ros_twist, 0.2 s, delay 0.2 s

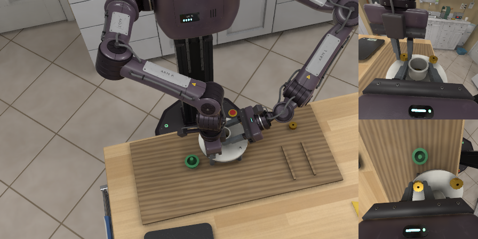R 515 -46 102, 0 0 -100, -100 2 0, 25. L 468 5 113, 0 -94 -34, -100 0 0, 49. Base. Camera 1159 -160 1366, -53 2 -85, 17 98 -8

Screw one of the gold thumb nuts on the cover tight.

right_twist: {linear: {x: 0.000, y: 0.000, z: 0.000}, angular: {x: 0.00, y: 0.00, z: -2.24}}
right_gripper: {position: 0.000}
left_twist: {linear: {x: 0.000, y: 0.000, z: 0.000}, angular: {x: 0.00, y: 0.00, z: 0.00}}
left_gripper: {position: 0.040}
cmd_vel: {linear: {x: 0.000, y: 0.000}, angular: {z: 0.00}}
